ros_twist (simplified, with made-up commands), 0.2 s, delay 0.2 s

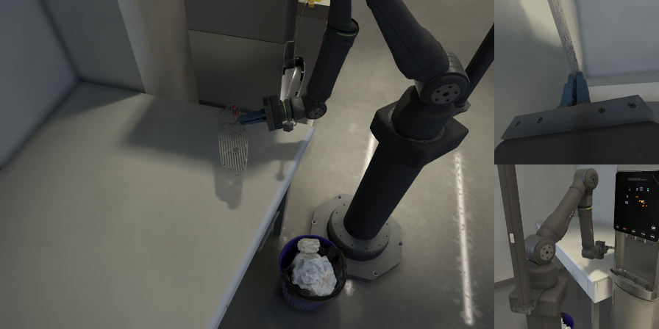R 496 -272 112, 90 -39 -19, 18 -5 98, 4. Camera 864 397 879, -30 -53 -79, -87 50 0

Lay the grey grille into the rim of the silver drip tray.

twist: {linear: {x: -0.198, y: 0.088, z: 0.032}, angular: {x: 0.04, y: -0.06, z: 0.52}}
gripper: {position: 0.002}
